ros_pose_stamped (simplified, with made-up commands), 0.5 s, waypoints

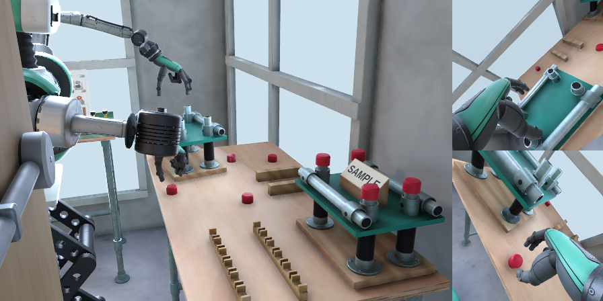R 390 89 66, 0 0 -100, 88 47 0, 52, tips 15 14 124, 24 81 126, 6 81 125, -10 40 66, -22 39 59. L 463 349 283, 0 1 -100, -99 16 0, 87, tips 15 4 124, 24 -98 125, 6 -98 125, -10 -41 66, -21 -39 59. Base. Camera 195 -1189 566, 27 91 -32, 95 -30 -3
right_pose: {position: {x: 0.3898, y: 0.0895, z: 0.0658}, orientation: {x: 0.516, y: 0.857, z: 0.001, w: 0.001}}
right_gripper: {position: 0.0520}
right_thumb: {thumb_x: 0.0149, thumb_y: 0.0139, thumb_z: 0.1245}
right_index: {index_x: 0.0237, index_y: 0.0813, index_z: 0.1257}
right_middle: {middle_x: 0.0059, middle_y: 0.0806, middle_z: 0.1255}
right_ring: {ring_x: -0.0096, ring_y: 0.0400, ring_z: 0.0656}
right_little: {little_x: -0.0217, little_y: 0.0387, little_z: 0.0594}
left_pose: {position: {x: 0.4632, y: 0.3489, z: 0.2826}, orientation: {x: -0.648, y: 0.761, z: 0.002, w: 0.003}}
left_gripper: {position: 0.0874}
left_thumb: {thumb_x: 0.0150, thumb_y: 0.0043, thumb_z: 0.1240}
left_index: {index_x: 0.0237, index_y: -0.0978, index_z: 0.1253}
left_middle: {middle_x: 0.0060, middle_y: -0.0984, middle_z: 0.1254}
left_ring: {ring_x: -0.0099, ring_y: -0.0407, ring_z: 0.0657}
left_little: {little_x: -0.0211, little_y: -0.0391, little_z: 0.0593}
base: {forward: 0.0000, left: 0.0000, turn_left: 0.000}

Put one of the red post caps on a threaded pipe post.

right_pose: {position: {x: 0.3904, y: 0.0907, z: 0.0468}, orientation: {x: 0.517, y: 0.856, z: 0.001, w: 0.001}}
right_gripper: {position: 0.0529}
right_thumb: {thumb_x: 0.0149, thumb_y: 0.0128, thumb_z: 0.1245}
right_index: {index_x: 0.0234, index_y: 0.0803, index_z: 0.1256}
right_middle: {middle_x: 0.0059, middle_y: 0.0797, middle_z: 0.1255}
right_ring: {ring_x: -0.0094, ring_y: 0.0400, ring_z: 0.0659}
right_little: {little_x: -0.0214, little_y: 0.0387, little_z: 0.0593}
left_pose: {position: {x: 0.4636, y: 0.3498, z: 0.2821}, orientation: {x: -0.648, y: 0.761, z: 0.002, w: 0.003}}
left_gripper: {position: 0.0880}
left_thumb: {thumb_x: 0.0147, thumb_y: 0.0053, thumb_z: 0.1246}
left_index: {index_x: 0.0237, index_y: -0.0981, index_z: 0.1252}
left_middle: {middle_x: 0.0065, middle_y: -0.0988, middle_z: 0.1254}
left_little: {little_x: -0.0216, little_y: -0.0391, little_z: 0.0595}
base: {forward: -0.0001, left: -0.0001, turn_left: 0.000}
